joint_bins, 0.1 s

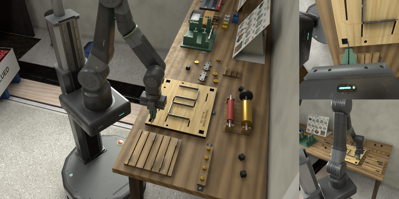R joints -32 24 119 0 36 -88, 353 108 60, 0 0 -100, 86 51 0, 2. Torso joints 474. Base. Camera 1048 -541 1039, -55 49 -68, 67 74 0

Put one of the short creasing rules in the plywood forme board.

112 128 129 128 128 144 0 128 128 128 128
